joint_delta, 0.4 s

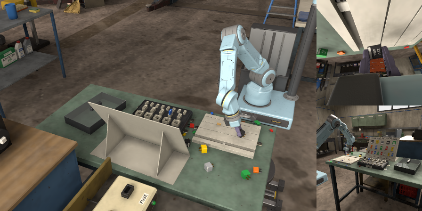R joints 37 40 39 100 -17 60 63, 560 -21 70, -5 40 -92, -99 -12 0, 27. Torso joints 488. Base. Camera 1688 81 941, -76 -34 -56, -41 91 -1

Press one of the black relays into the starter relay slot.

R478490492474374565409473 T501
